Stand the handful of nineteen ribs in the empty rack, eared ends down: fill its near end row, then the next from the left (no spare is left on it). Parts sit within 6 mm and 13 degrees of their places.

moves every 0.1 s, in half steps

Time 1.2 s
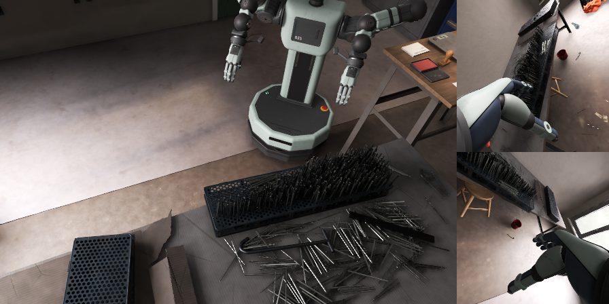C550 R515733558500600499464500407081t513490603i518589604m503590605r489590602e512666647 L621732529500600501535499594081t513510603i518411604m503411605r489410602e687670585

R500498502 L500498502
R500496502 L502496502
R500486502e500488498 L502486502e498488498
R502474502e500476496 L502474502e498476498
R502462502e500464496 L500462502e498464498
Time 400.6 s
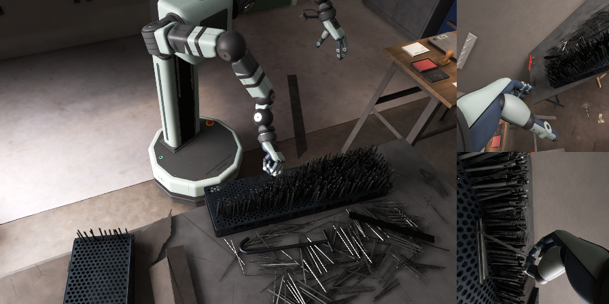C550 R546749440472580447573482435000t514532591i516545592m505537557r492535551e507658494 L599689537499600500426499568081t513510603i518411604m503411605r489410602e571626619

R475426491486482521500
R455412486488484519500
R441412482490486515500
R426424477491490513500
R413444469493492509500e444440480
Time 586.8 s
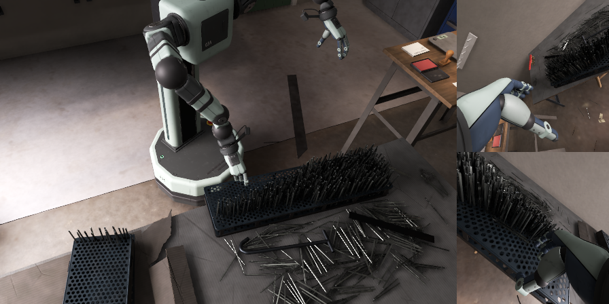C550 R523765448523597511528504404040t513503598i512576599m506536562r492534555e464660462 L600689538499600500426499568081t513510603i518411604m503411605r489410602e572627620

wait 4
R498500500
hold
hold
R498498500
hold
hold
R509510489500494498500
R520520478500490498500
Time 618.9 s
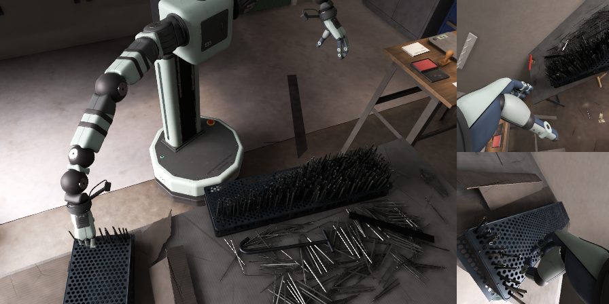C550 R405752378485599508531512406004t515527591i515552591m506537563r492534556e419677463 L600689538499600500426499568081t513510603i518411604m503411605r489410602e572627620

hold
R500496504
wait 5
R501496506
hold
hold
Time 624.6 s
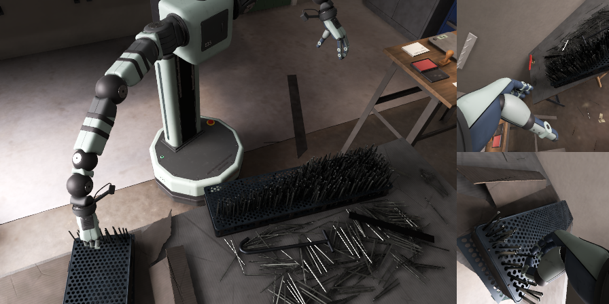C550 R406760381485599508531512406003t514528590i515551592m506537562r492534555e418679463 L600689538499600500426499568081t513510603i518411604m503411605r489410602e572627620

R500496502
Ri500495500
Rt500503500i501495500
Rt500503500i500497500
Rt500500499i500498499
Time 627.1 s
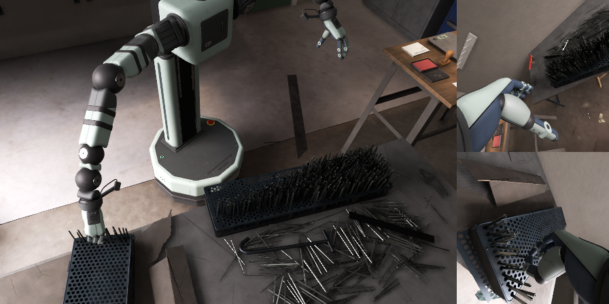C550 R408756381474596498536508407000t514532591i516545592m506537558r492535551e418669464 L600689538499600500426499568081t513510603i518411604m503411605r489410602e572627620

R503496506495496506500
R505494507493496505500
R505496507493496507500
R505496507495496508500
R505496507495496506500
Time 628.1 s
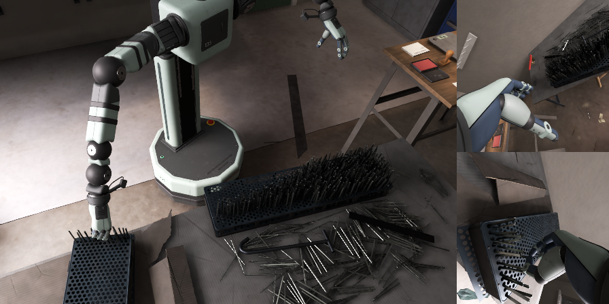C550 R410755383463592486542503409000t514532591i516545592m506537558r492535551e420663464 L600689538499600500426499568081t513510603i518411604m503411605r489410602e572627620

R505496507495496506500
R503498506495496506500e498496502
R503496506493496505500
R505498507493498505500
R505498507495498508500
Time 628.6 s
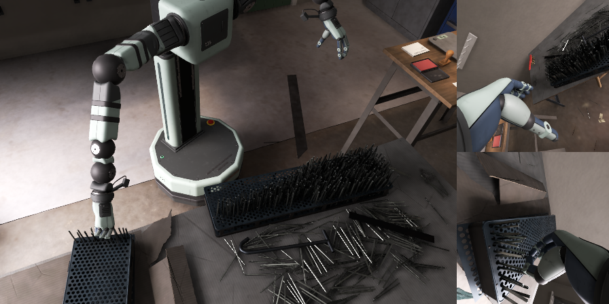C550 R411756384459589481544501410000t514532591i516545592m506537558r492535551e420661464 L600689538499600500426499568081t513510603i518411604m503411605r489410602e573627620

R505496507495496506500
R503496506495496506500
hold
hold
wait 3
R500500502t501505498i501495497r500500499
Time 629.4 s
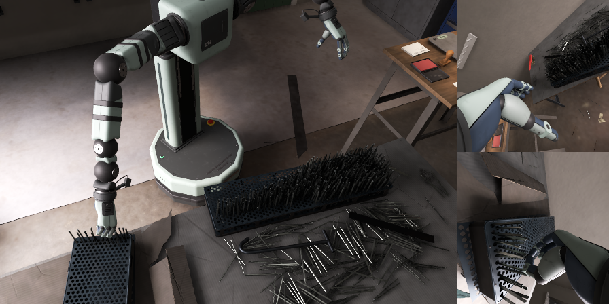C550 R412755384457587479546501411000t514532591i516545592m506537558r492535551e421660464 L600689538499600500426499568081t513510603i518411604m503411605r489410602e573627620

R498502500t502508496i502492495m500500498r500501498
R498504500t502509495i502491494
R500504502m500500497r500500498
Rt501509495r500501498
R500500502t501507497i501494496
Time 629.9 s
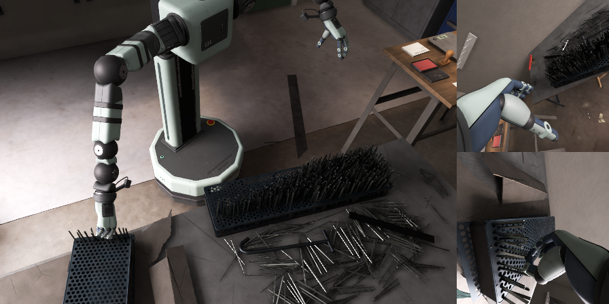C550 R411757384457587479546501411000t515532591i516544592m506537555r492535549e421662464 L600689538499600500426499568081t513510603i518411604m503411605r489410602e573627620

Rt501503499i501497499m500500501r500501500
Rt501500500i501500500r500499501
Rt500499500i500501500
Rt500498500i500501500
Rt500498500i500502500
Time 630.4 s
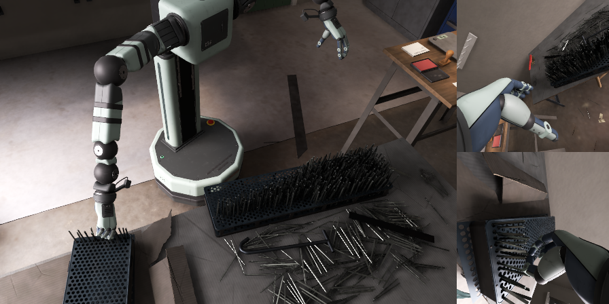C550 R411757384457588479546501411000t515532591i517545592m506537556r492535549e421662464 L600689538499600500426499568081t513510603i518411604m503411605r489410602e573627620

Rt500495500i500504500
Rt500493501i499507500m500500502r500500502
Rt500494500m500500504r500499504
Rt500498500i498503500m500500505r500499505
Rt500501499m499500504r500499504
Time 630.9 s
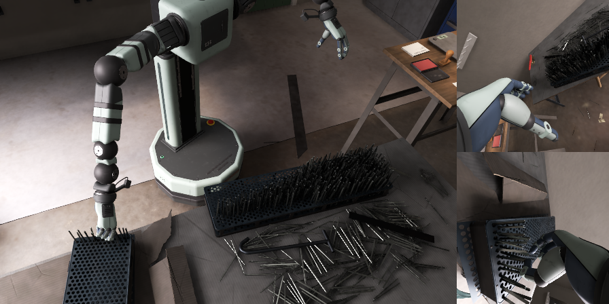C550 R411757384457588479546501411007t515525591i516552592m506537559r492534552e421662464 L600689538499600500426499568081t513510603i518411604m503411605r489410602e573627620

Rm499500503
R502494502r500500502
R502490502t500501500m500500501r500500501
R500484504
R500478504
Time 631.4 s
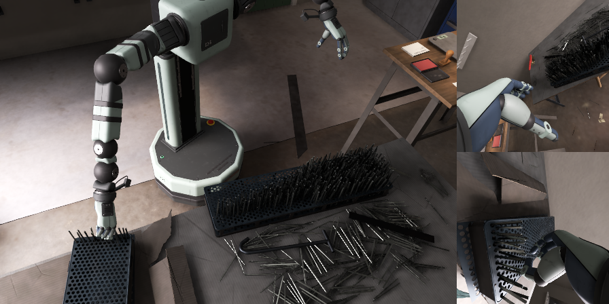C550 R411755384457588479546501411005t515527590i515552592m505536562r492534555e421661464 L600689538499600500426499568081t513510603i518411604m503411605r489410602e573627620

R500472502
R500472502
R500476502
hold
R498494502
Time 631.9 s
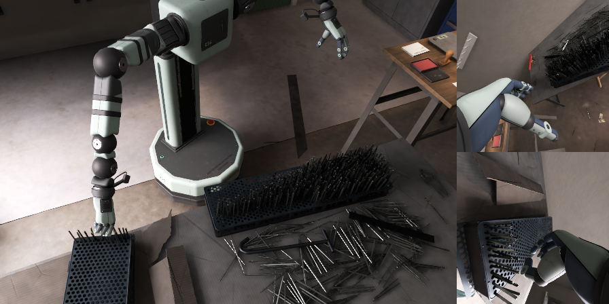C550 R412750384457588479546501411004t515527590i515552592m505536562r492534555e422656465 L600689538499600500426499568081t513510603i518411604m503411605r489410602e573627620

hold
hold
hold
R507480507t500496500i499504499
R515462512t500493501i499507499
R536448522500502496500t499490500i498510499
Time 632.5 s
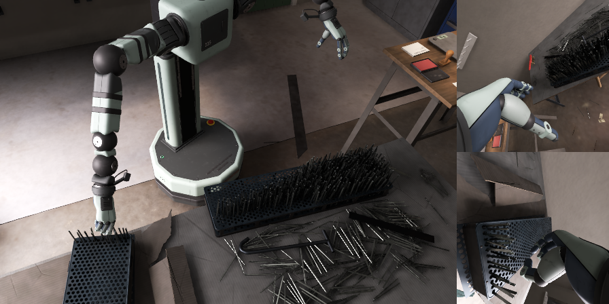C550 R413747384457588478546501411009t515524590i515555591m505536562r492534555e422653466 L600689537499600501426499568081t513510603i518411604m503411605r489410602e573627620

R555450536503502492500t499489500i499511500
R576466548505504488500t498489500i498511500e514450519
R589486557507504487500t499488503i499511503
R595498560508504485500t499489507i499509506
R594500562508504483500i500506506
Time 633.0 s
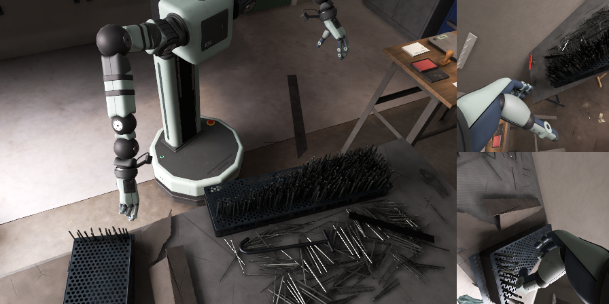C550 R433741396466592483543500410034t513508593i513571594m505536562r492534555e427641470 L600689538499600500426499568081t513510603i518411604m503411605r489410602e572627620

R594498562508506483500i500504504
R597498560508506483500t500498501e518486504
R597500560510504483500
R595500560510504483500
R592500561508504483500
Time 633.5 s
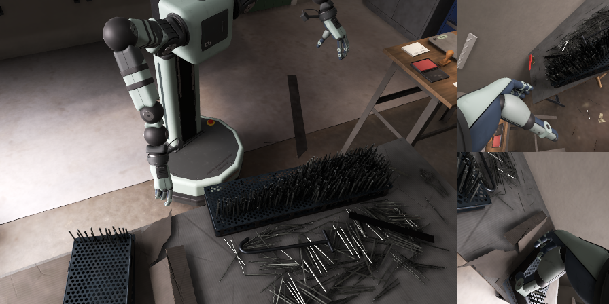C550 R459741411480598492539500408040t513503597i512575598m505536562r492534555e432637471 L600689538499600500426499568081t513510603i518411604m503411605r489410602e572627620

R592500561508506483500
R595500560508506483500
R595500560508504483500
R593500559508504483500
R593500559508504483500e547504495
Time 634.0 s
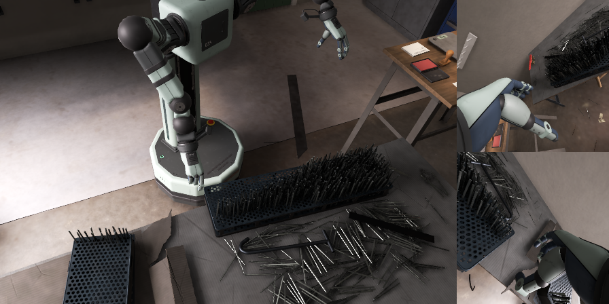C550 R484742427496600499535501406040t513503597i512575598m505536562r492534555e443635471 L600689538499600500426499568081t513510603i518411604m503411605r489410602e572627620

R593500559508504483500e551506495
R593504559508506483500e559508498
R593512557508506483500
R589526555508504483500
R580548546508504483500
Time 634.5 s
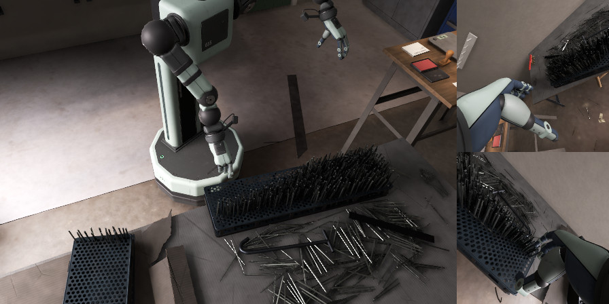C550 R509745442511599506531502405040t513503597i512575598m505536562r492534555e458638470 L600689538499600500426499568081t513510603i518411604m503411605r489410602e572627620

R569568537508504483500
R550578525506504484500
R533574515505504488500
R517552508503502492500
R510528503
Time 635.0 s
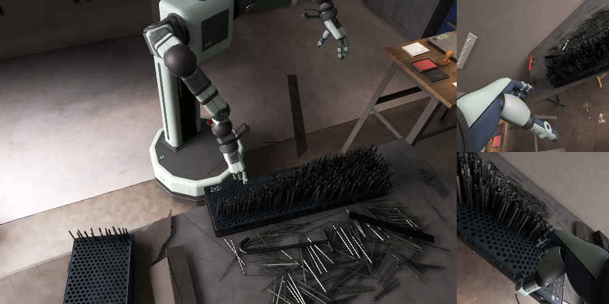C550 R522763448523597510528504404040t513503597i513575598m505536562r492534555e471653466 L600689538499600500426499568081t513510603i518411604m503411605r489410602e572627620

R504514502500500498500
R500508502
R500504502
hold
hold
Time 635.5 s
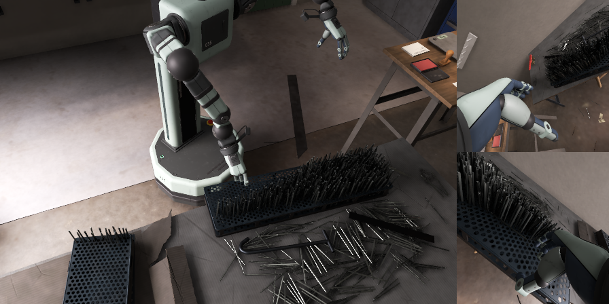C550 R523765448523597511528504404040t513503597i513575598m505536562r492534555e472656466 L600689538499600500426499568081t513510603i518411604m503411605r489410602e572627620

R498498500
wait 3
R498500500
R498500498
hold
R498500500
hold
hold
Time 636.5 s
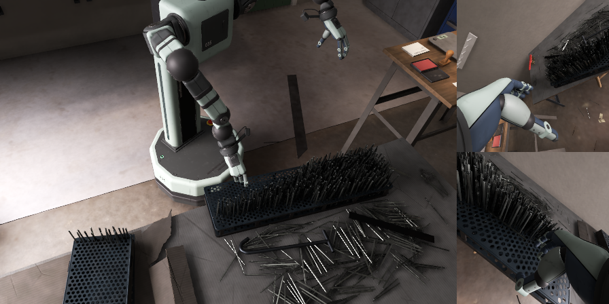C550 R523766447523597511528504404040t513503597i513575598m505536562r492534555e472656466 L600689538499600500426499568081t513510603i518411604m503411605r489410602e572627620

R515508491500496498500
R532518481500494498500
R540524478500492500500
R538524480500492500500
R525520486500494500500
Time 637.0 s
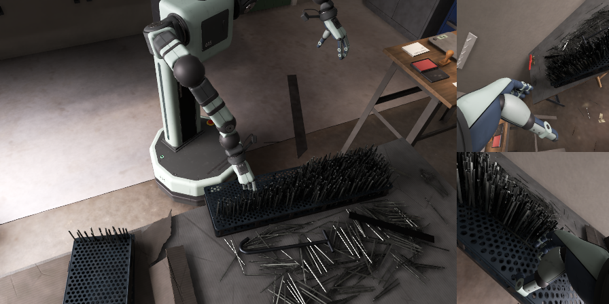C550 R531771443523597512534504406040t513503597i513575598m505536562r492534555e476661466 L600689538499600500426499568081t513510603i518411604m503411605r489410602e572627620

R509514495
R502506500
R500502500
hold
hold
hold
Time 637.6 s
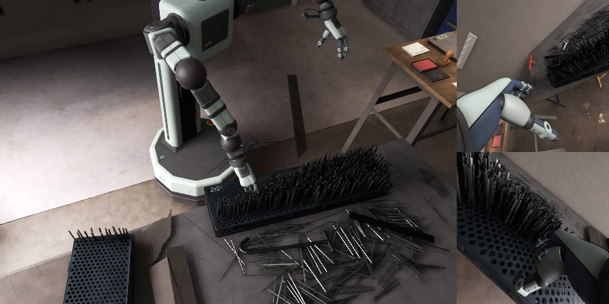C550 R532772442523597512534504406040t513503597i513575598m505536562r492534555e478664466 L600689538499600500426499568081t513510603i518411604m503411605r489410602e572627620

R498504502
R500508502
R500508502
R500504504500502500500
R500502504500504500500
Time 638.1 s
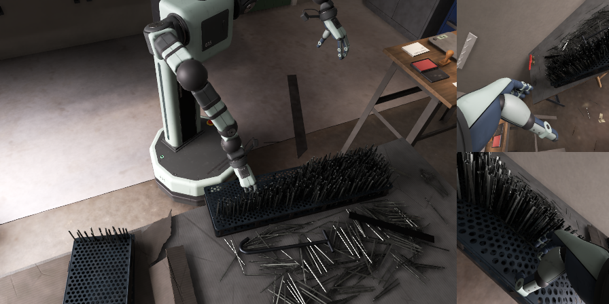C550 R532774443523597512533504406040t513503597i512576598m505536562r492534555e478665466 L600689538499600500426499568081t513510603i518411604m503411605r489410602e572627620

R499500506500504500500
R497500506500504500500
R497500506500504500500
R499500508500506500500
R499500512500508500500
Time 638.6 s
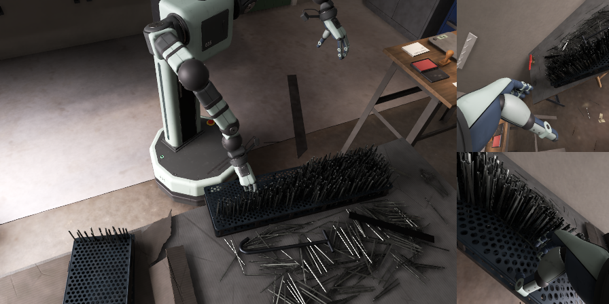C550 R532774444524597511529503404041t513503597i513576598m505536562r492534555e479665466 L600689538499600500426499568081t513510603i518411604m503411605r489410602e572627620

R499500512500510500500
R501500512500510500500
R501500512500510500500
R501500512500510500500
R499500512500510500500
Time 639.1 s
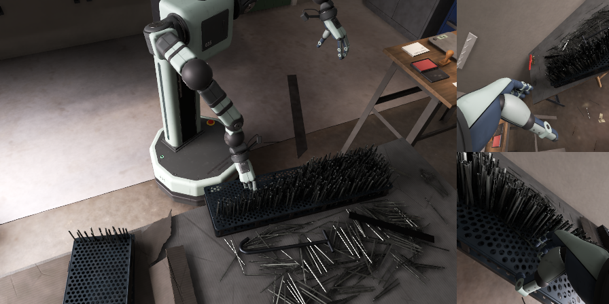C550 R533774447525597508520503402041t513503597i513576598m505536562r492534555e482666468 L600689538499600500426499568081t513510603i518411604m503411605r489410602e572627620

R499500512500510500500
R499500514500510500500
R501500514500512500500
R499500512500512500500
R501500512500510500500
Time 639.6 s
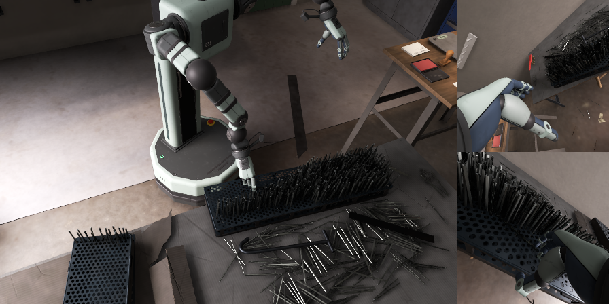C550 R533774450526596506510503401041t513503597i513576598m505536562r492534555e485667469 L600689538499600500426499568081t513510603i518411604m503411605r489410602e572627620

R499498510500510500500
R499498510500510500500
R499498512500510500500
R499496510500508500500t500502498
R497490506500506500500t500505494
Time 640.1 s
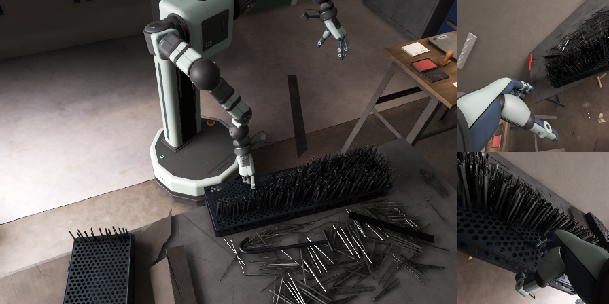C550 R533774452526596504502503400040t513504596i513576598m505536562r492534555e487668471 L600689538499600500426499568081t513510603i518411604m503411605r489410602e572627620

R494482499t500509493
R491484493500502498500t501511495
R487490489498502496500t501511498
R487496489499504492500t501511499
R487500489499504492500t501510500
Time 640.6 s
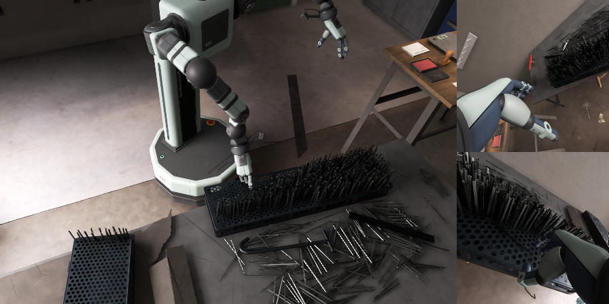C550 R531771450530595502499503400025t514519590i513576598m505536562r492534555e485665469 L600689538499600500426499568081t513510603i518411604m503411605r489410602e572627620

R489502489499504492500
R487504489497504492500
R489504489497504490500
R489504489499504490500
R489502489499504492500
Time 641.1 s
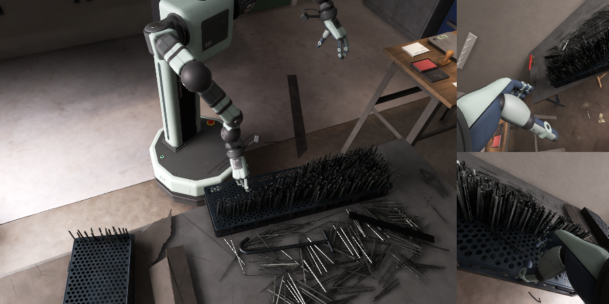C550 R528773447537593500496501400019t514524591i513576598m505536562r492534555e481667467 L600689538499600500426499568081t513510603i518411604m503411605r489410602e572627620

R487502489499504492500t500501500e483512488
R489504491499504492500t500502500
R491502491499502494500
R494500495498502496500
Rt499494500i500496500
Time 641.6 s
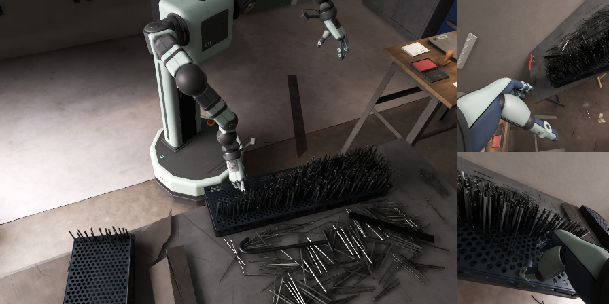C550 R527773444542591497493500400017t514526591i513575598m505536562r492534555e478668465 L600689538499600500426499568081t513510603i518411604m503411605r489410602e572627620

Rt500498498i501488499m500500498r500500498
R498500500t500493500i500497497m500500501r500500501
Rt500499500i500497493m500500501r500500501
Rt500503501i500498494m500500501r500500501
Rt501506500i501493496
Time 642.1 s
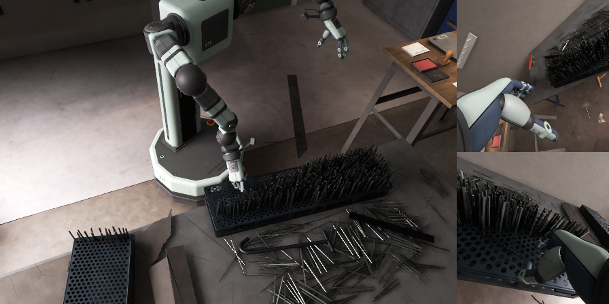C550 R526773444542591497493500400016t514523591i513567592m505536563r492534556e478669465 L600689538499600500426499568081t513510603i518411604m503411605r489410602e572627620

Ri501491499
Rt500498500i501489500
Ri501489500
Ri501495500
Rt500499500i501495500
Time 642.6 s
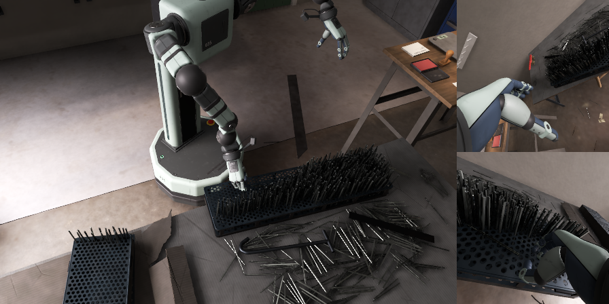C550 R526773444542591497493500400010t514523591i515554592m505536562r492534556e478669465 L600689538499600500426499568081t513510603i518411604m503411605r489410602e572627620

Rt500502500i500498500
Rt500504500
R500498502t500505498i500495498
R508500501t500501500i500499500
R516502502500502500500t500500499i500498499
R522504502500504500500t501504498i501496498m500500498r500500498
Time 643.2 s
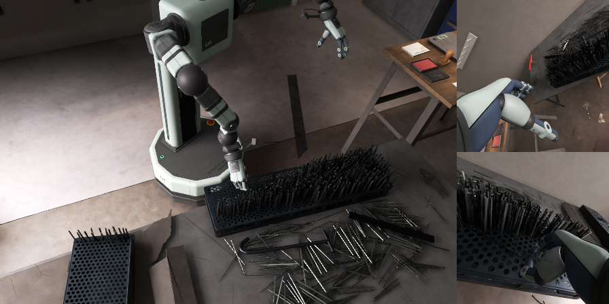C550 R528774444542591497493500400005t514526590i515551591m505536562r492534556e479669466 L600689538499600500426499568081t513510603i518411604m503411605r489410602e572627620

R526504501500504500500t500500501i500501500m500500501r499500500
R524506500500504500500t500500501m500500501r500500501
R518506502m500500501r500500501
R512506501
R504508500500502500500
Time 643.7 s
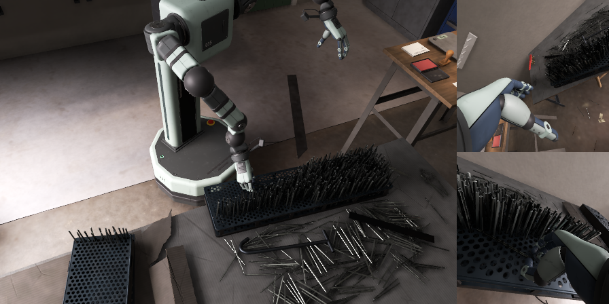C550 R534775444542591496490500400005t514527591i515551591m505536562r492534556e483672468 L600689538499600500426499568081t513510603i518411604m503411605r489410602e572627620

hold
R500500502
Rt500502500
Rt500505500i500497501
Rt500506500i500496501
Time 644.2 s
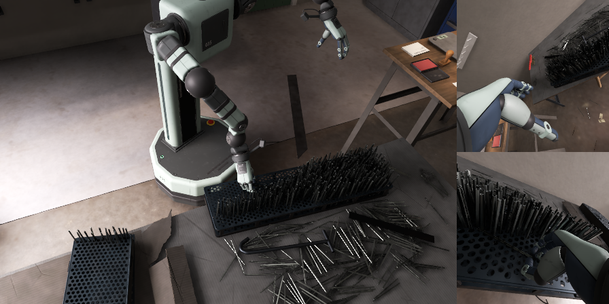C550 R534776444542591496489500401002t514529591i515550592m505536562r492534556e484673468 L600689538499600500426499568081t513510603i518411604m503411605r489410602e572627620

Ri500495500
Rt500503500i501495500
Rt500503500i501495500
Rt500503500i501495500
Rt500499499i500499499
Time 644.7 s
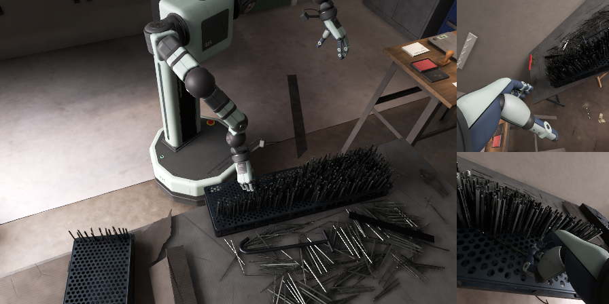C550 R534776444542591496489500401000t514533591i516545593m505536562r492534556e484673468 L600689538499600500426499568081t513510603i518411604m503411605r489410602e572627620

Rt500502498i500497498m500500499r500500498
Rm500500497
Rt501503498r500500497
Rt501503499m500500497
R500494500500500504500m500500498r500500498
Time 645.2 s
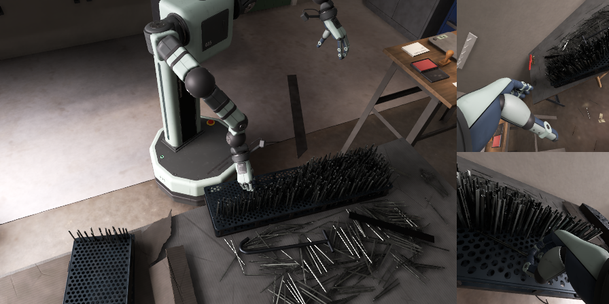C550 R534776444541591496489500401000t515533590i516545592m505536559r492534553e484673468 L600689538499600500426499568081t513510603i518411604m503411605r489410602e572627620

R500486500499500512500m500500498r500501498
R502476496496496520500
R505470494493492525500
R507468489489486527500
R508470485487480527500
